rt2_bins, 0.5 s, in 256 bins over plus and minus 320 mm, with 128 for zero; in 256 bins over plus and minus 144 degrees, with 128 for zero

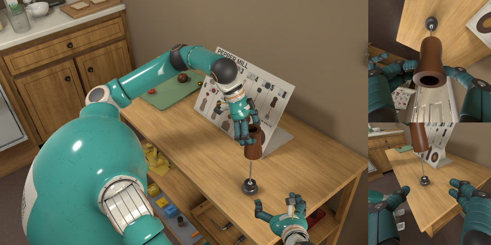R 470 -319 158, 25 89 -37, 96 -27 0, 80, tips 0 -49 146, 12 48 147, -12 48 147. L 491 -143 250, 27 -28 -92, 70 72 -1, 42, tips 0 32 131, 12 -27 130, -12 -28 130. Base. Camera 92 -820 960, 21 74 -64, 94 -33 -8

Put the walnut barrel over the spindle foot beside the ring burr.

0 128 128 128 128 128 128 93 128 128 128 128 128 128 128 128 128 128 127 116 129 131 128 200 128 128 128 128 128 128 128 128 128 128 128 128
